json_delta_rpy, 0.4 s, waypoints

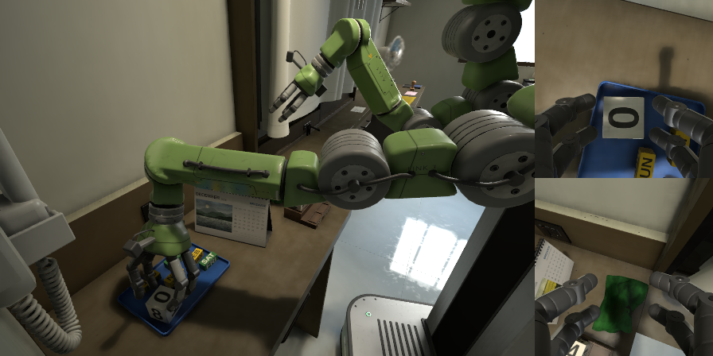R 528 -192 284, 67 0 -74, 0 -100 0, 50, tips 19 -33 146, 18 33 146, -18 33 146, -18 -33 147. L 677 284 58, 5 38 -93, 99 -14 0, 55, tips 18 35 146, 18 -36 147, -18 -35 146, -18 35 147. Camera 413 555 505, 17 -84 -51, -98 -20 0

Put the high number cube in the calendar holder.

{"right": {"position": {"x": -0.1, "y": 0.1, "z": 0.1}, "thumb": {"thumb_x": 0.0, "thumb_y": -0.8, "thumb_z": 0.1}, "index": {"index_x": 0.0, "index_y": -0.1, "index_z": 0.1}, "middle": {"middle_x": 0.0, "middle_y": 0.0, "middle_z": -0.3}, "ring": {"ring_x": 0.0, "ring_y": 0.1, "ring_z": 0.1}}, "left": {"position": {"x": 0.1, "y": 0.0, "z": -16.8}, "rotation": {"roll": 0.0, "pitch": -0.1, "yaw": 0.0}, "index": {"index_x": 0.0, "index_y": -0.2, "index_z": 0.0}, "middle": {"middle_x": 0.0, "middle_y": -0.2, "middle_z": 0.0}, "ring": {"ring_x": 0.0, "ring_y": -0.5, "ring_z": 0.0}}}
